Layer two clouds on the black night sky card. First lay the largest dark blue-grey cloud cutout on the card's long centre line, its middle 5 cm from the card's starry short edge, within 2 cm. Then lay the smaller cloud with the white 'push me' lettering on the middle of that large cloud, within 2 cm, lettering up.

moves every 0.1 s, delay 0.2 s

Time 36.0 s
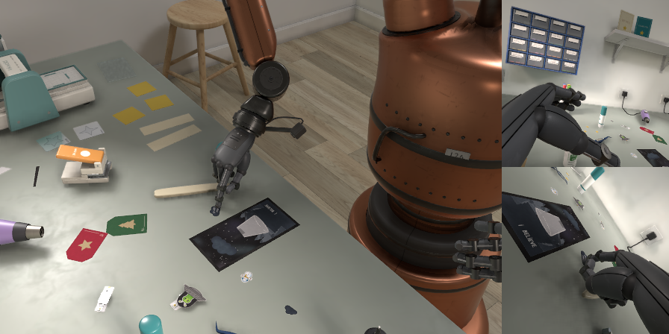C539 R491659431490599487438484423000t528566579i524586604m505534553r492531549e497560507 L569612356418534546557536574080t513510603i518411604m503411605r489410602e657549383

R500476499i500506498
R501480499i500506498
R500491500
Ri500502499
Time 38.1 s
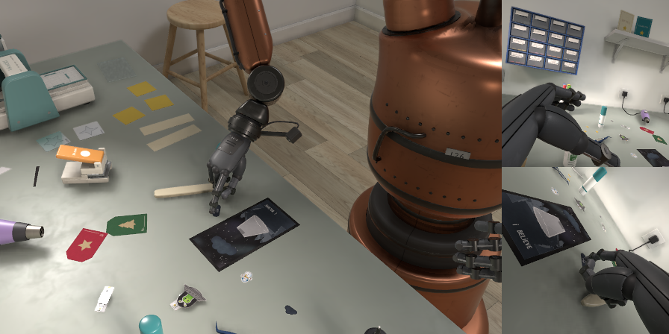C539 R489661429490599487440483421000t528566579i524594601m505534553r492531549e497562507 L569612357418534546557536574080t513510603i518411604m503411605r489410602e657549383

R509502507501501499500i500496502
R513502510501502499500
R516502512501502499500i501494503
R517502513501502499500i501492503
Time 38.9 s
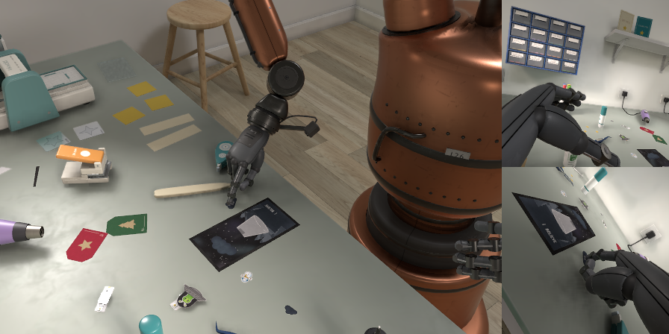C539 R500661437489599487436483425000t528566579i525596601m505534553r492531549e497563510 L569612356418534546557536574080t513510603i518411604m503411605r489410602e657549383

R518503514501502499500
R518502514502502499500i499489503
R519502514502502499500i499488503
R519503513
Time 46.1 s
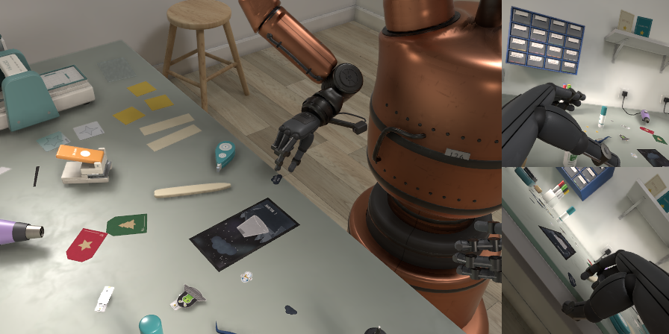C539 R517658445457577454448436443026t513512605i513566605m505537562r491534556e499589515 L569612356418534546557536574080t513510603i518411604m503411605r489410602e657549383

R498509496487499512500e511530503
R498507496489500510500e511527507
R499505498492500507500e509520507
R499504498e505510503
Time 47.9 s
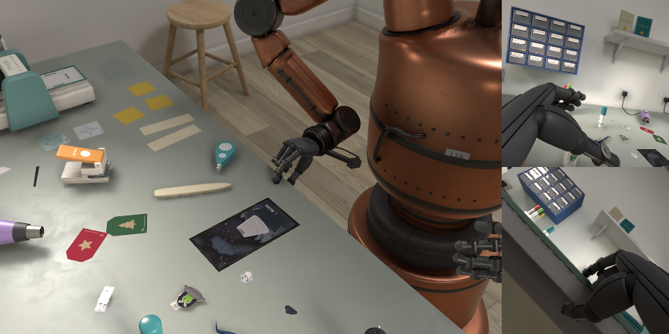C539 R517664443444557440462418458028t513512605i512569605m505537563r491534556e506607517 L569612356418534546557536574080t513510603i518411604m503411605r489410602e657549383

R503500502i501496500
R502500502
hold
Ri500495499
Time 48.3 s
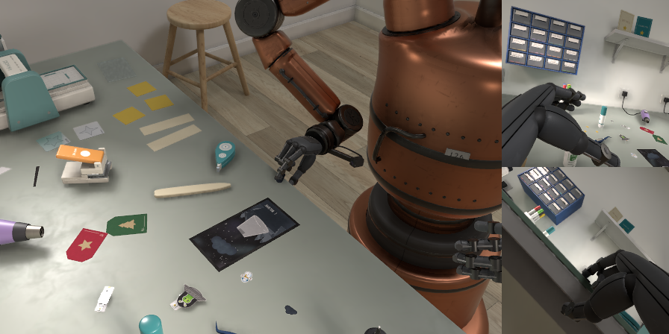C539 R518664444444557440462418458028t513512605i513569606m505537563r491534556e506607517 L569612356418534546557536574080t513510603i518411604m503411605r489410602e657549383

hold
Ri500495499
Rt500512500i500499500
R500500500i500500501
R500499499t500512499
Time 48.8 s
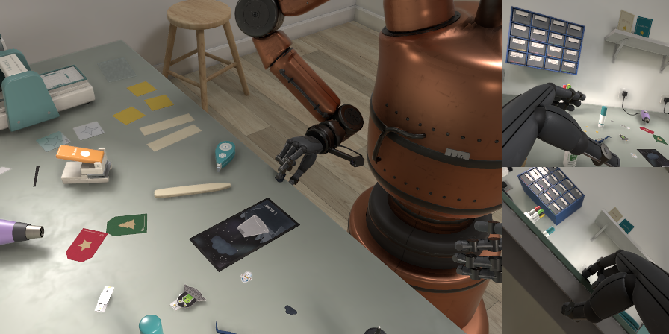C539 R518664444444557440462418458026t513513605i512568605m505537563r491534556e506607517 L569612356418534546557536574080t513510603i518411604m503411605r489410602e657549383

Rt500504499i500498500
R499498499t500504498i501491499m500500499r500500499
Rm500500498r500500498
R500498500t501504499i501491499
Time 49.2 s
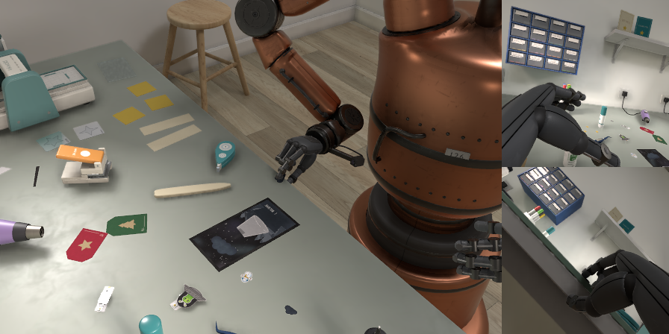C539 R518664444444557440462418458016t513524604i512568606m505537563r491534556e506607517 L569612356418534546557536574080t513510603i518411604m503411605r489410602e657549383

Rt500503500m500500498r500500498
R500499500
Rt500502500i500494499m500500499
R500499500i500493499
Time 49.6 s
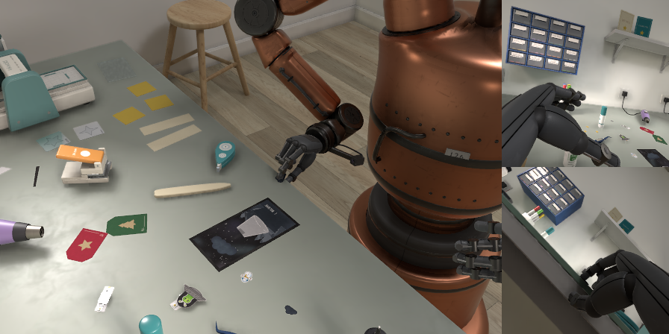C539 R518663444444557440462418458009t513528603i513563605m505537560r491534553e506607517 L569612356418534546557536574080t513510603i518411604m503411605r489410602e657549383

R500499500t500502499
R500499499t500502500
R499499499
R499499500t500501500i501495499
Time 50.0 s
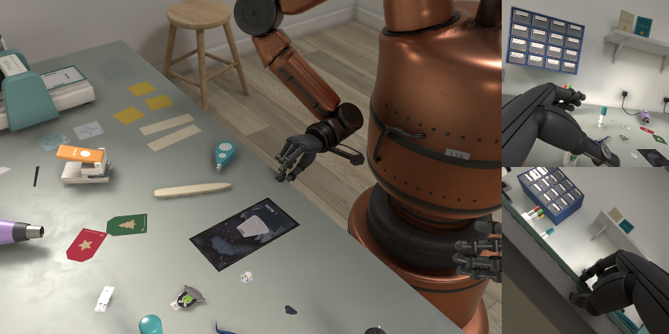C539 R518662444444557440462418458006t513530603i512561605m505537560r491534553e506606517 L569612356418534546557536574080t513510603i518411604m503411605r489410602e657549383

R500498500t500502500i501494500
hold
R500499500
R500499500t500502500i501495499
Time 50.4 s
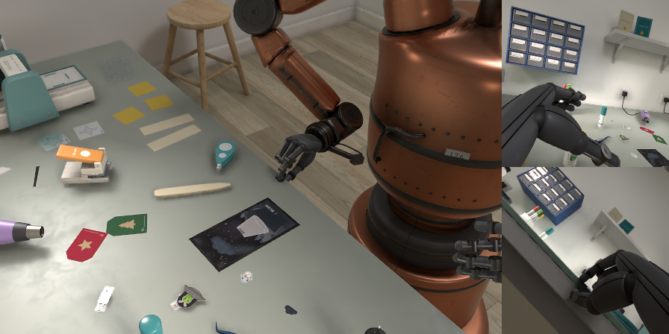C539 R518662444444557440462418458003t513531603i513558605m506537560r491534553e505606517 L569612356418534546557536574080t513510603i518411604m503411605r489410602e657549383

Rt500503500i501494499
hold
R500500500i500495499
Rt500502500i500494499
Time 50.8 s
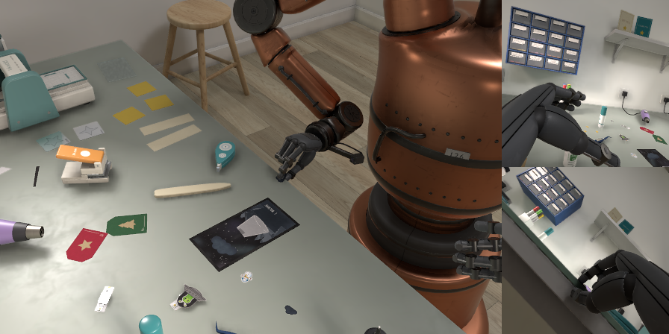C539 R517661444444557440462418458000t513534603i513556605m506537560r491534553e505606517 L569612356418534546557536574080t513510603i518411604m503411605r489410602e657549383

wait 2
Rt500502499i501494498m500500498r500500498
Ri501493498
Rm500500498
R501500500
hold
R501500501
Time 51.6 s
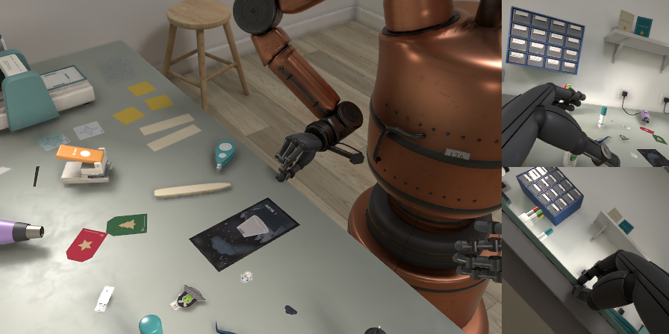C539 R517661443444557440462418458000t514537602i513554605m506537557r491534551e505606517 L569612356418534546557536574080t513510603i518411604m503411605r489410602e657549383

hold
R501499501
hold
R500500500
Ri500496499
hold
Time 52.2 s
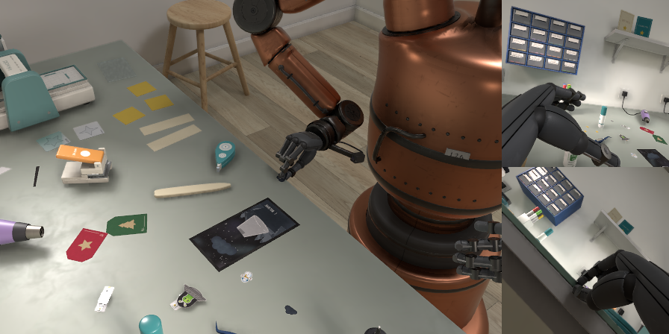C539 R518661444444557440462418458000t514537602i513552604m506536557r491534551e505605517 L569612356418534546557536574080t513510603i518411604m503411605r489410602e657549383

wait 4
R500500500
R500499500
hold
hold
R500499501t500501500i501496499m500500499r500501499
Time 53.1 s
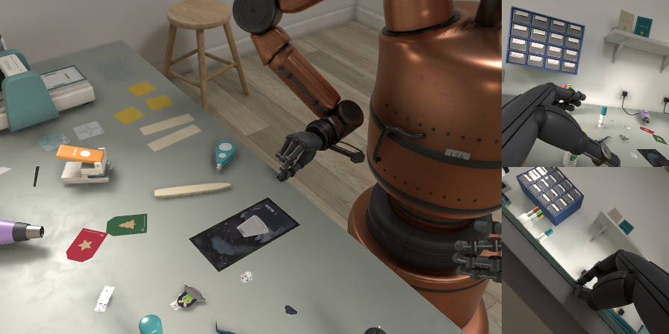C539 R518661443444557440462418458000t514537602i513552604m506536557r491534551e505605517 L569612356418534546557536574080t513510603i518411604m503411605r489410602e657549383

Rt500503499i501495499
Rt500504499i501494499m500501498r500501498
Rt500505498i501494498
Rt500506498i501492498m500501498r500501498
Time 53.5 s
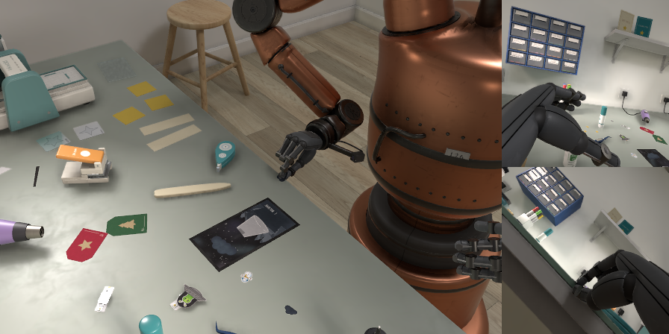C539 R518660444444557440462418458000t514538602i514550604m506537556r491535550e505605517 L569612356418534546557536574080t513510603i518411604m503411605r489410602e657549383

Ri501492497m500500498
Rm500500498r500500498
Ri501492497r500500499
R500499500e501501504
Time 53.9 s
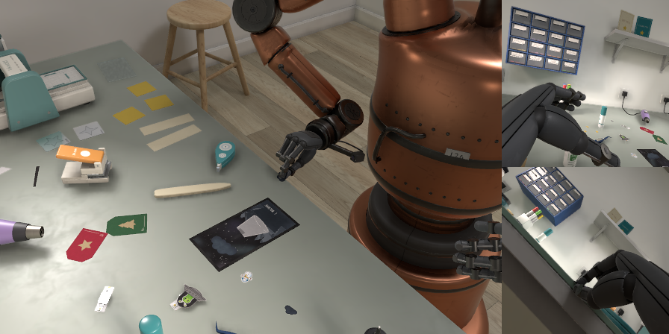C539 R518660444444557440462418458000t513539602i513550604m506537554r491536548e505605517 L569612356418534546557536574080t513510603i518411604m503411605r489410602e657549383

R501499500t501505498e502503508
R501499501e503504509
R501498501e502502509
R501496501e501500506
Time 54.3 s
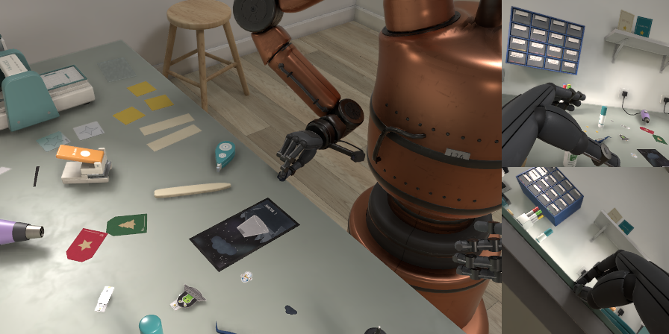C539 R518660444444557440462418458000t514539602i513549604m506537553r491536547e506606520 L569612356418534546557536574080t513510603i518411604m503411605r489410602e657549383

R501495501i501493498
R501492501
R501489500
R500487499t501506498
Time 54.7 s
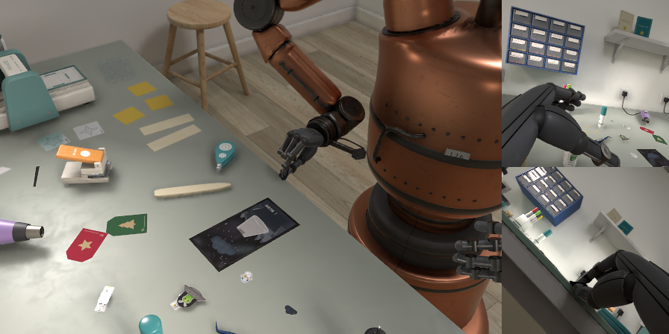C539 R518657444444557440462418458000t514539602i514548604m506537553r491536547e506605522 L569612356418534546557536574080t513510603i518411604m503411605r489410602e657549383

R499487499
R499492500
Ri501493498
hold
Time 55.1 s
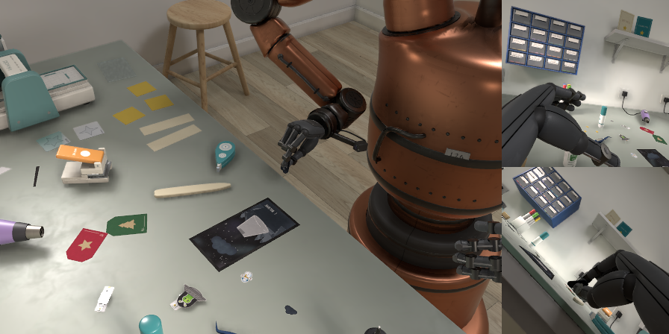C539 R518653444444557440462418458000t514540602i514548604m506537553r491536547e504602522 L569612356418534546557536574080t513510603i518411604m503411605r489410602e657549383

hold
R497496496501500499500t500506498
R493491489502499498500t500505498i501494498
R487485479505498496500i501495498
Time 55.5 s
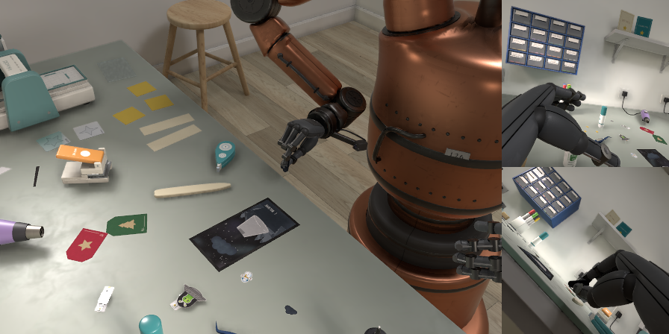C539 R517653443445558440461418457000t514540602i514548604m506537553r491536547e504601522 L569612357418534546557536574080t513510603i518411604m503411605r489410602e657549383

R482482470507498494500t500504498
R477482462509498493500
R474486458510498493500t500504499i501495499
R472490455510497492500t500504499i500496499e493468478
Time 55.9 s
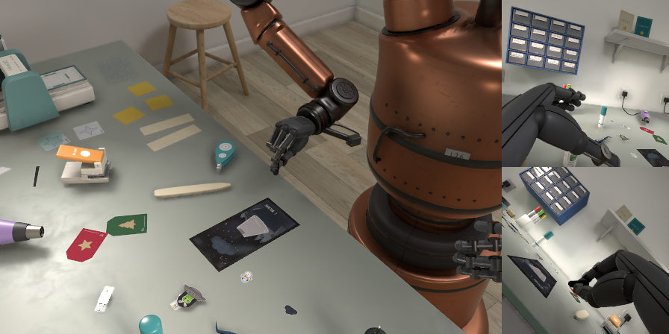C539 R508645429453569446455428447000t514539602i514548604m506537553r491536547e499589516 L569612356418534546557536574080t513510603i518411604m503411605r489410602e657549383

R472494454510497492500e496473476
R472499455510498492500
R472505456509498492500
R475512460506498494500
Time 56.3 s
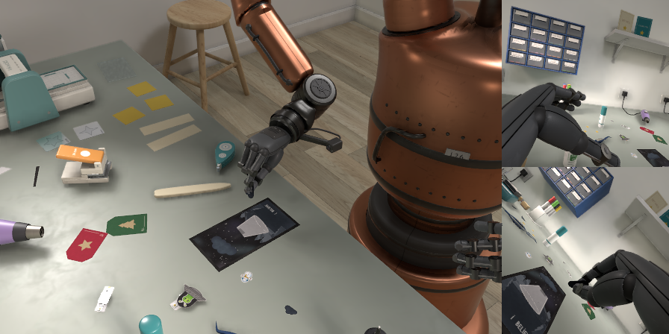C539 R498644411463581454450441437000t514539603i513549604m506537553r491536547e497577504 L569612357418534546557536574080t513510603i518411604m503411605r489410602e657549383

R479518466503499497500e505509476
R486519478502500499500e505515483
R493517490e504515491
R498513497500500500500
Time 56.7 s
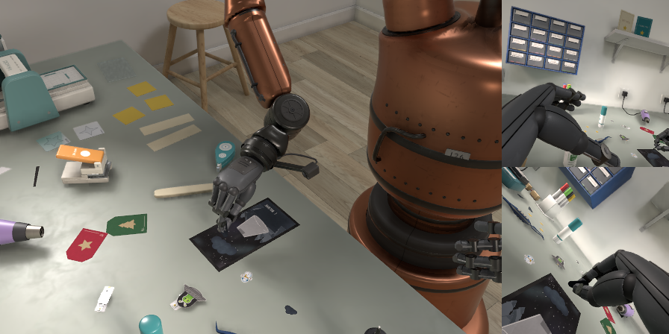C539 R489651396468586459448448432000t514539603i513549604m506537553r491536547e499579493 L568612356418534546557536574080t513510603i518411604m503411605r489410602e657549383

R500509499
hold
R500501501
hold
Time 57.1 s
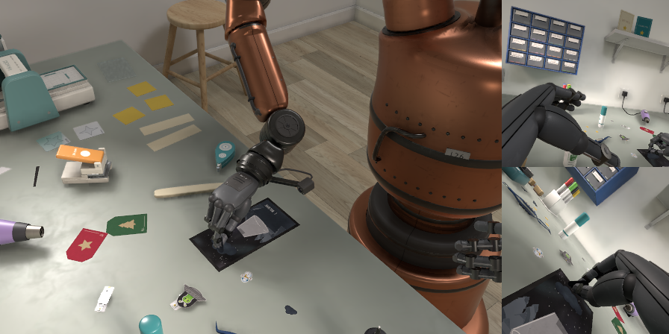C539 R488655395469586459448448432000t514539603i513549604m506537553r491536547e500582492 L569612356418534546557536574080t513510603i518411604m503411605r489410602e657549383

hold
R500499500t500503499i500497499
R500498500t500501500i500499500
R501497501t500499500i500501500
R501496502t500497500i500503500
R502496503t500497500
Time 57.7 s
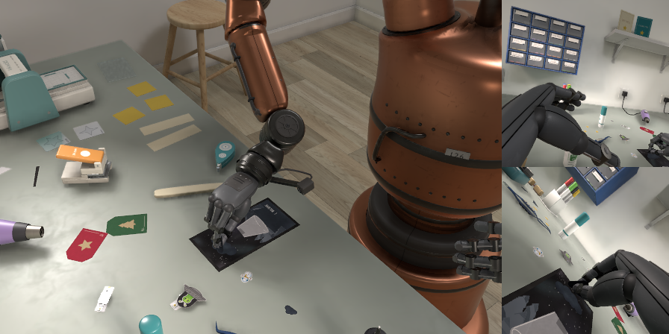C539 R489655396469586459448448432000t514539603i513550605m506537553r491536547e500582492 L569612356418534546557536574080t513510603i518411604m503411605r489410602e657549383

R504497505
R507497509t500493501i499500500m500500503r500499503
R508495511t499492501r500498505
R508492511t499492501i500500501m500499507r500498506
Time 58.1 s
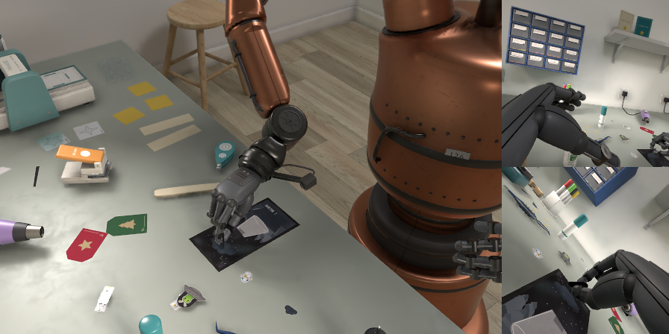C539 R490653398468586459448448432000t514535603i513552605m506537553r491536548e499580494 L569612356418534546557536574080t513510603i518411604m503411605r489410602e657549383

R508489511r500499505
R507485509m500500504
R506482507r500500502
R504484505t500499500m499500502e498490507
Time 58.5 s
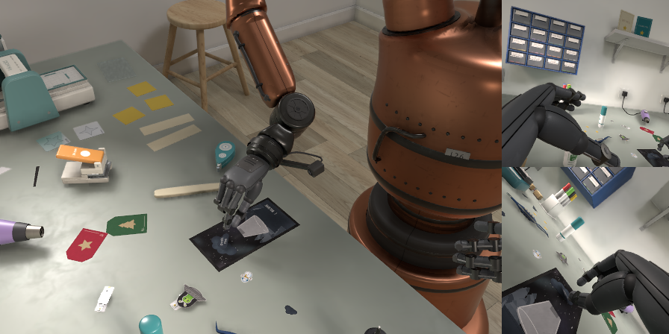C539 R493649402468586459448448432004t513528604i513552606m506536560r492534554e498576497 L569612356418534546557536574080t513510603i518411604m503411605r489410602e657549383

R502488503
R501493501
R500497500m500500501
hold
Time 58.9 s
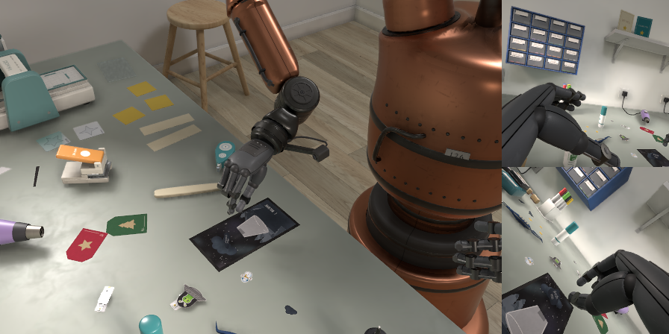C539 R495643404468586459448448432004t513527604i513552606m505536562r491534555e497572499 L569612356418534546557536574080t513510603i518411604m503411605r489410602e657549383

hold
hold
hold
hold
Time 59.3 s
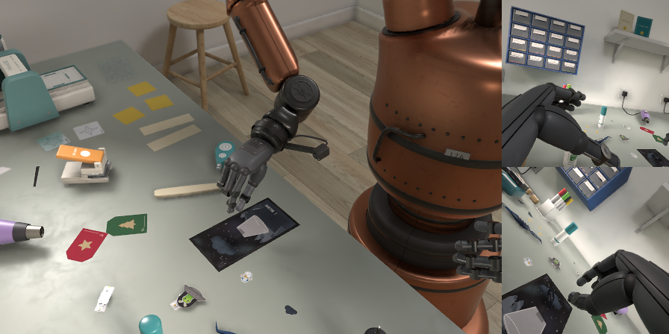C539 R495643404468586459448448432005t513527604i513552606m505536562r491534555e497572499 L569612356418534546557536574080t513510603i518411604m503411605r489410602e657549383

hold
hold
hold
hold
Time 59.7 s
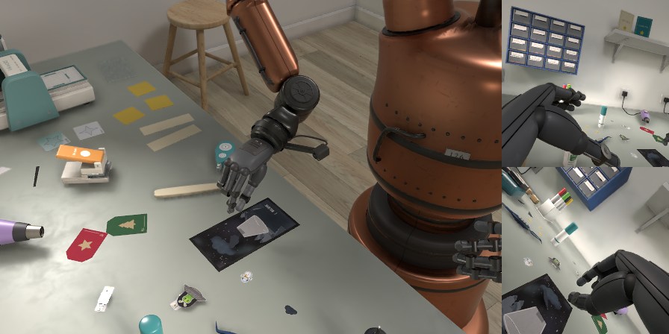C539 R495643404468586459448448432005t513527604i513552606m505536562r491534555e497572499 L569612356418534546557536574080t513510603i518411604m503411605r489410602e657549383

hold
hold
hold
hold
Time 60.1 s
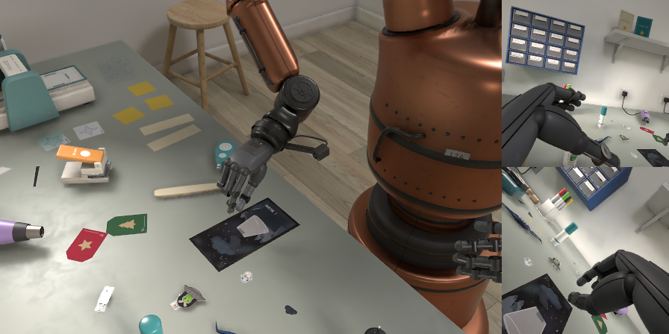C539 R495643404468586459448448432005t513527604i513552606m505536562r491534555e497572499 L569612356418534546557536574080t513510603i518411604m503411605r489410602e657549383

hold
hold
hold
Rt505502500i500502500m500500502
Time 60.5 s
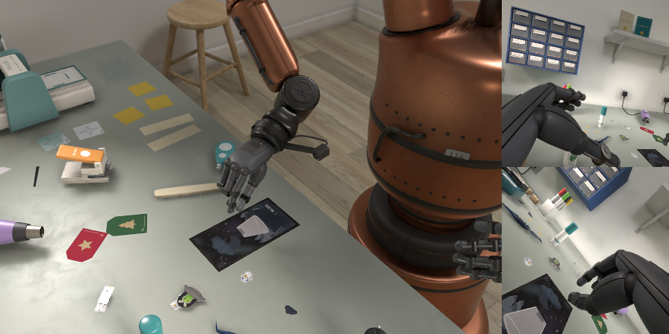C539 R495643404468586459448448432005t513527604i513552606m505536562r491534555e497572499 L569612356418534546557536574080t513510603i518411604m503411605r489410602e657549383

Rt524512497i499521501m499502515r500499507
Rt539527486i502548492m498529540r499509531
Rt537540473i507557482m498573534r496546545
Rt517547464i508545479m499588508r494582524
Rt499538469i507523484m500567484r495580496
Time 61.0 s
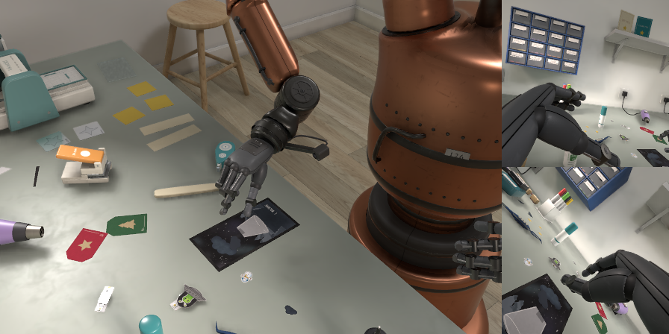C539 R495643404468586459448448432016t550549594i515593601m504561602r490541586e497572499 L569612356418534546557536574080t513510603i518411604m503411605r489410602e657549383

Rt491522482i504509492m501522488r498542487
Rt491508495i502504496m501503497r500510493
Rt496497505i502496504m500474515r500492506
Rt493490511i502488510m500431507r502452513
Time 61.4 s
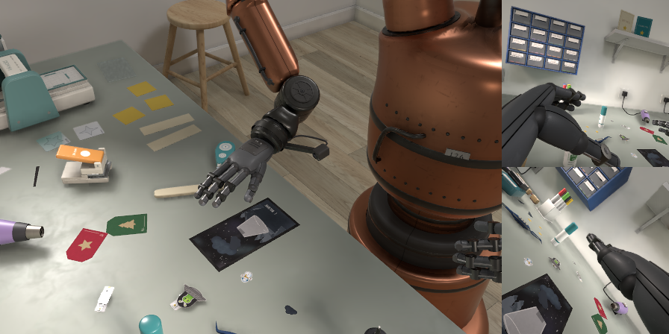C539 R495643404468586459448448432022t550585564i522617585m504623591r486615588e497572499 L569612356418534546557536574080t513510603i518411604m503411605r489410602e657549383

Rt486485514i502477516m501414473r505421489
Rt481484511m501437451r506428456
Rt484489506m501476455r504462450
Rt491494502i500494503
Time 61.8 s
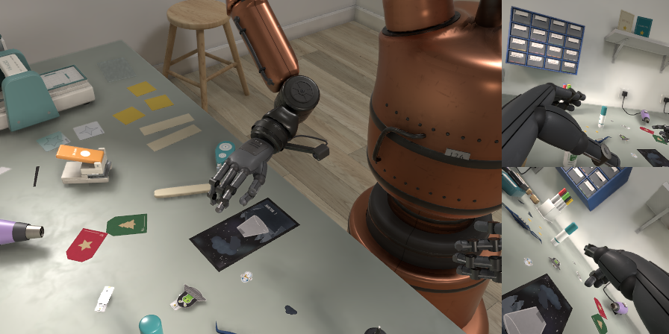C539 R495643404468586459448448432000t536572578i524598599m504536575r491539582e497572499 L569612356418534546557536574080t513510603i518411604m503411605r489410602e657549383

Rt498498501m500501494
Rt500499500m500500498r500500496
Lt506497501i500497499m500499500
Lt531478501i501492497m500492499r500497499
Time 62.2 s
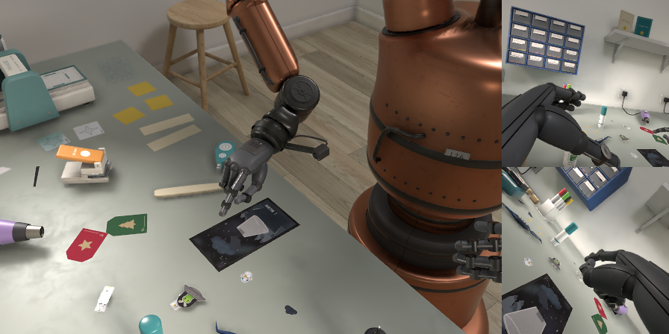C539 R495643404468586459448448432000t528567580i524593602m505534555r492532551e497572499 L569612356418534546557536574080t513510603i518411604m503411605r489410602e657549383

Lt549452489i503479488m500481496r499489496
Lt544430472i504473481m500470487r497477487
Lt511424460i504477481m500471483r496474483
Lt489445468i502486486m500484489
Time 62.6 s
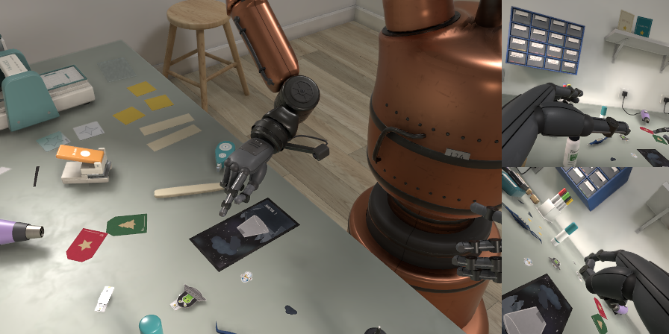C539 R495643404468586459448448432000t528566580i524592602m505534554r492531549e497572499 L569612356418534546557536574065t561470596i520393595m503392601r488399598e657549383

Li501497497m500492493r499492493
Lt490490495i501498498r499497497
Lt494500503i501506506m500518511r500509507
Lt492508511i502516512m501566513r503549517
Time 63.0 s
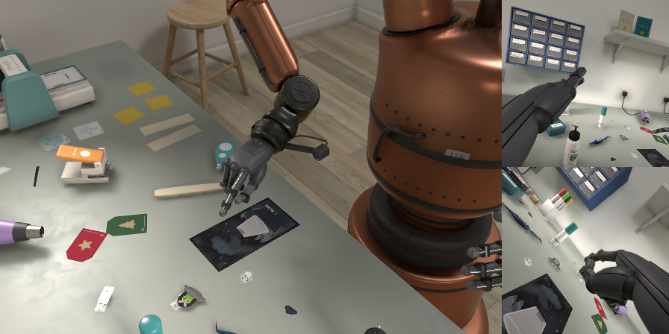C539 R495643404468586459448448432000t528566580i524592602m505534554r492531549e497572499 L569612356418534546557536574025t552416564i522382585m503374589r486381585e657549383

Lt485514513i502522516m501589482r506583495
Lt480515511i502514509m501569452r506575460
Li501509505r504541449
Lt491505502i500507503
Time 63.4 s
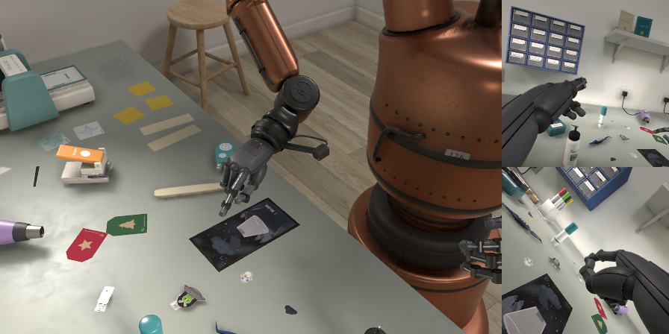C539 R495643404468586459448448432000t528566580i524592602m505534554r492531549e497572499 L569612356418534546557536574000t536428578i525401599m504462579r490460584e657549383

Lt498503500
Lr500500496
L498500501499500499500t500502500
R501500501501500499500 L493500503497501499500
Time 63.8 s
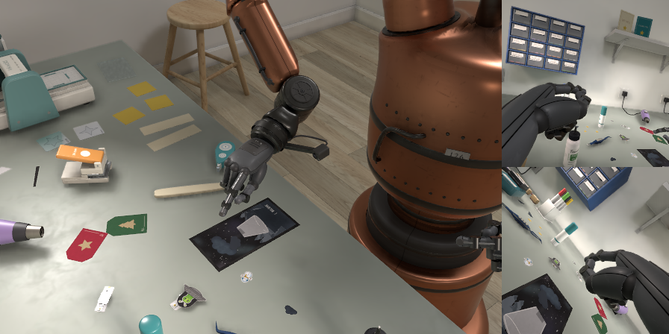C539 R495643404468586459448448432000t528566580i524592602m505534554r492531549e497572499 L569612356418534546557536574000t528433579i525407602m504466554r492469550e657549383

R501501502503499498500 L485501506494503497500
R501502503504499497500 L477503510491504495500
R502504504506498496500 L471505513489505493500
R502505506508497495500 L467507515487506492500
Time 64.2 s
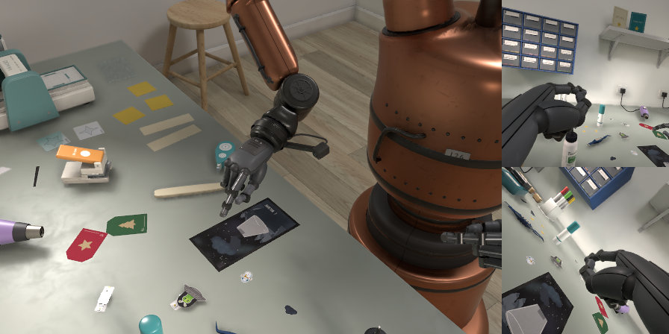C539 R495644404471588462447452430000t528566580i524592602m505534554r492531549e497570499 L562613359422541546561539569000t528434580i525408602m504466554r492469549e653548383

R502506506509497494500 L466509515486507491500
R502506506510497493500 L465511515485507491500
R502507506510498493500 L466512514485506492500
R502507506509498494500 L466514515486506491500
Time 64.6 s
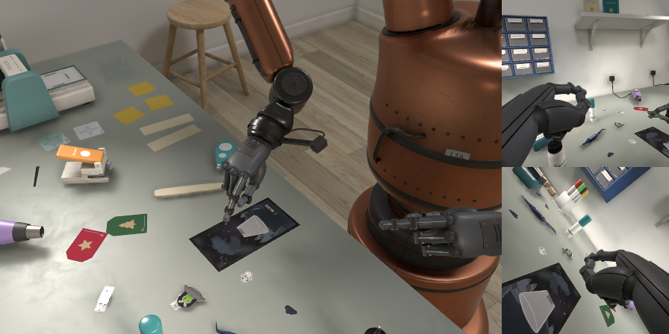C539 R496647407481594473447467422000t528566580i524592602m505534554r492531549e498564498 L548618365433560543573543553000t528434580i525408602m504466554r492469549e642547383

R501506504508497495500 L467515515486506491500
R501505504507498495500 L468517515486506492500
R501503502505499496500 L467518515486507492500
R501502502503499498500 L468519514486507491500
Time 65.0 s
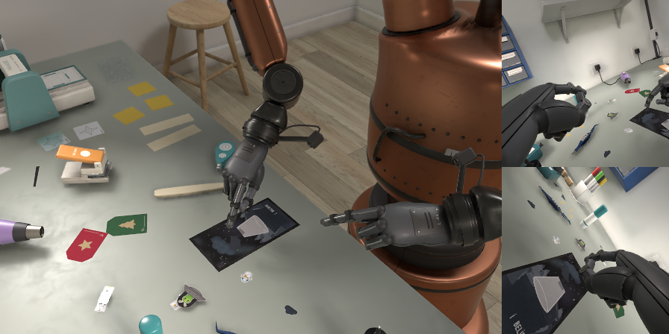C539 R497650410490598484448481417000t528566580i524592602m505534554r492531549e499558494 L533625371445576534583543536000t528434580i525408602m504466554r492469549e629549385

L469520514485506491500
R500500501 L470521514485506491500
L471523513486506491500
L472524512486506492500
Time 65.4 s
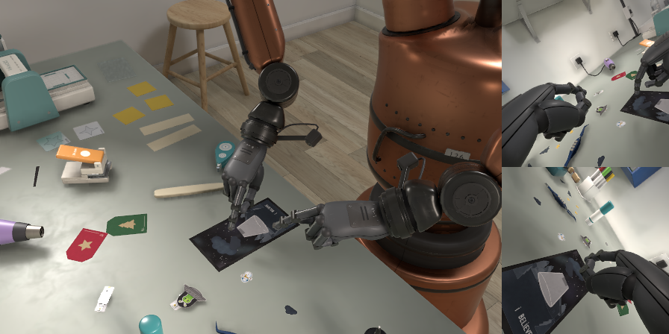C539 R498651410492599486448484416000t528566580i524592602m505534554r492531549e499557494 L518636377462590519592536516000t528434580i525408602m504466554r492469549e614552389

L473526512486507492500
L475527512486507491500
L477530510489505494500
L480533508494502497500
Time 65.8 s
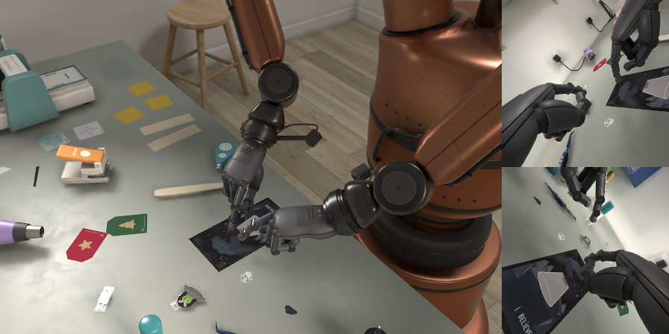C539 R498651410492599486448484416000t528566580i524592602m505534554r492531549e499557494 L508646381473596505596527502000t528434580i525408602m504466554r492469549e599559398

L486530505
L492521503
L496514501
L499510500
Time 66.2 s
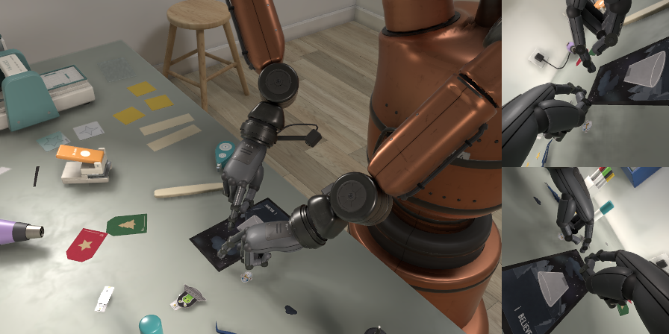C539 R497651410492599486448484416000t528566580i524592602m505534554r492531549e499557494 L502659384476597500597524499000t528434580i525408602m504466554r492469549e591571404

L500506500
Li499501500
Li499503501
hold
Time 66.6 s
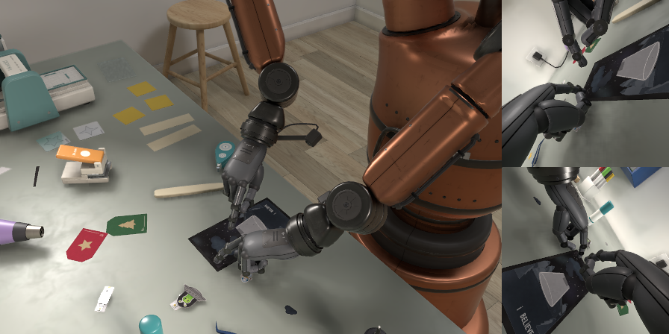C539 R498651410492599486448484416000t528566580i524592602m505534554r492531549e499557494 L501661384475597500597525499000t528434580i525405601m504466554r492469549e590574404

hold
R500504499e499505501 Li499504502
R500510499e498513501 L501502500i499505502
R500516499 L501503500
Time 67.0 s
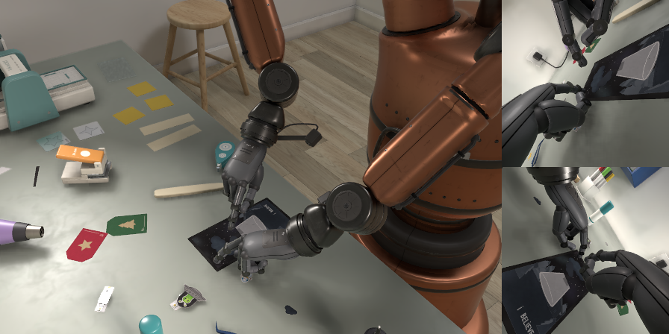C539 R498652410492599486448484416000t528566580i524592602m505534554r492531549e499558494 L501661384475597500597525499000t528434580i525405601m504466554r492469549e590574404

R500518499 Li499506502
R500517500 L501504500
R500512500501500500500 Li499506502
R500507500 L502504500
